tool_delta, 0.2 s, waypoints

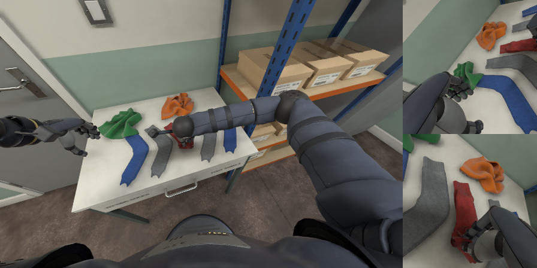R -82 520 356, 3 100 -9, -17 9 98, 1, tips 14 36 125, 21 51 126, 3 53 125, -13 47 121, -28 49 110. L -365 365 244, 0 100 0, -7 0 -100, 50, tips 15 -14 125, 21 -79 126, 3 -79 125, -13 -80 122, -28 -82 109. Base. Head -5 52. Camera 1358, 0 79 62, 100 0 0

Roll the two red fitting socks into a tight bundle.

R499516482517497484499t506537480i498477489m502491496r500501501l500500500 L500500500500500500501t500501500i500499500m500500500l500500500 B500500500 E500500
